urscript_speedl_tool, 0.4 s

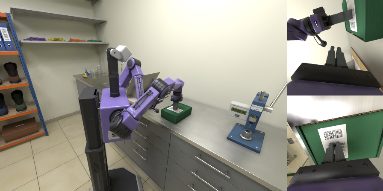R 275 496 956, 0 100 -1, 73 0 68, 9. L 150 424 959, 75 1 66, -29 90 31, 8. Base. Camera 579, 1 37 93, 100 -2 0

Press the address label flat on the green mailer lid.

speedl(in_tool([0.088, 0.002, 0.012, 0.00, 0.00, 0.00]), a=5) # right
rq_move(229) # right
speedl(in_tool([-0.002, -0.007, -0.008, 0.00, 0.00, 0.00]), a=5) # left
rq_move(231) # left
set_base([0.000, 0.000, 0.000])
